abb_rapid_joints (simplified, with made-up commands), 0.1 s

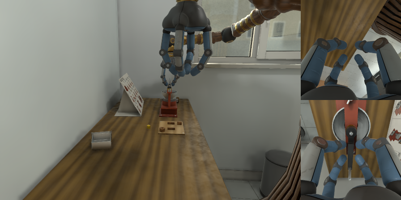R joints 52 70 -95 91 72 -85 65, 710 -304 201, -1 3 -100, 90 -43 -3, 39, tips 0 -30 178, 30 0 179, 0 29 178, -30 0 178. L joints -87 -62 97 140 76 -115 132, 413 417 367, 0 0 -100, 0 -100 0, 36, tips 0 28 179, 27 0 179, 0 -27 179, -27 0 179. Torso joints 525. Base. Camera 257 990 420, 41 -88 -24, -91 -42 0
T_ROB_R: MoveAbsJ [52.4,70.0,-94.7,90.6,71.7,-84.9,64.9], v10, fine, tool0;
T_ROB_R: g_MoveTo 39.3;
T_ROB_R: Set_thumb [0.0,-29.7,178.3];
T_ROB_R: Set_index [30.0,0.1,178.7];
T_ROB_R: Set_middle [0.2,29.1,178.4];
T_ROB_R: Set_ring [-29.7,-0.2,178.1];
T_ROB_L: MoveAbsJ [-87.3,-62.4,97.4,139.9,76.4,-115.2,132.3], v10, fine, tool0;
T_ROB_L: g_MoveTo 35.6;
T_ROB_L: Set_thumb [0.0,27.9,178.9];
T_ROB_L: Set_index [27.3,0.0,178.7];
T_ROB_L: Set_middle [0.0,-27.3,178.7];
T_ROB_L: Set_ring [-27.3,0.0,178.7];
Set_torso [524.8];
Set_base [0.0,0.0,0.0];

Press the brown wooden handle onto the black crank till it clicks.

T_ROB_R: MoveAbsJ [52.3,70.1,-94.6,90.7,71.8,-85.0,64.9], v10, fine, tool0;
T_ROB_R: g_MoveTo 41.1;
T_ROB_R: Set_thumb [0.0,-30.4,178.5];
T_ROB_R: Set_index [30.5,0.1,179.1];
T_ROB_R: Set_middle [0.3,29.7,178.3];
T_ROB_R: Set_ring [-30.2,-0.2,178.0];
T_ROB_L: g_MoveTo 35.3;
T_ROB_L: Set_thumb [0.0,27.3,179.3];
T_ROB_L: Set_index [27.3,0.0,179.3];
T_ROB_L: Set_middle [0.0,-27.3,179.3];
T_ROB_L: Set_ring [-27.3,0.0,179.3];
Set_base [0.2,-0.1,0.0];
